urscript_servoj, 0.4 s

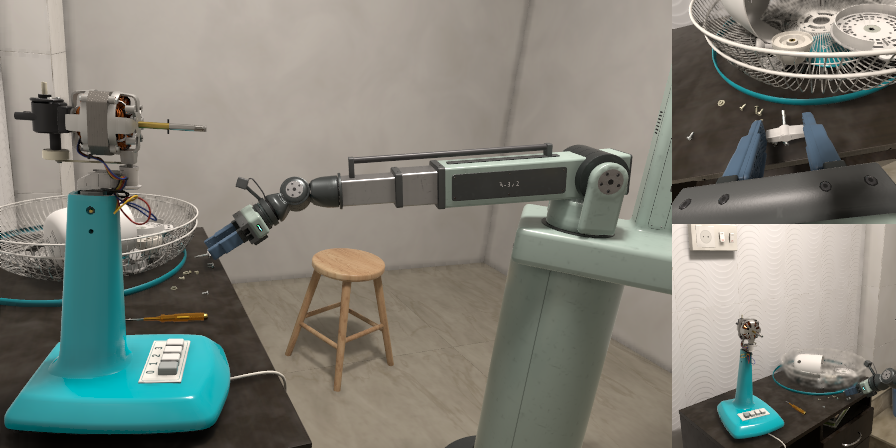R joints 65 82 73 103 32 -30 141, 457 -738 42, 58 -60 -55, -72 -69 0, 43. Camera 1372 -98 458, -89 -35 -30, -38 92 8
servoj([1.1371, 1.4251, 0.073, 0.103, 0.5653, -0.5318, 2.4573])
rq_move(139)

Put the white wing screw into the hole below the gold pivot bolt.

servoj([1.1086, 1.5259, 0.064, 0.093, 0.7205, -0.7548, 2.2592])
rq_move(165)
